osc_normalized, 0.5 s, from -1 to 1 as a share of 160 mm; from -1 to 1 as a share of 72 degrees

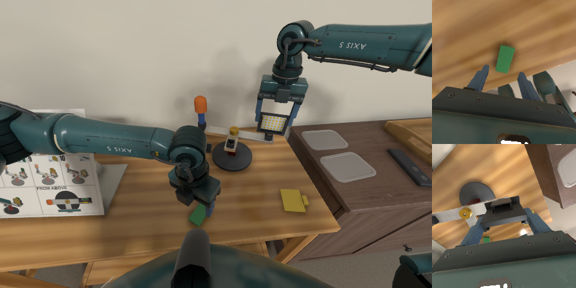R 515 -222 197, -1 0 -100, -33 -94 1, 84. L 331 19 69, -1 0 -100, -60 -80 0, 63. Base. Head -6 43. Camera 112 -8 487, 73 -7 -68, -10 -100 0

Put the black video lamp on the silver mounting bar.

[0.002, 0.000, -0.037, 0.000, 0.000, 0.000, -0.35, 0.000, 0.000, 0.000, 0.000, 0.000, 0.000, -0.14, 0.000, 0.000, 0.000, 0.000, 0.000]
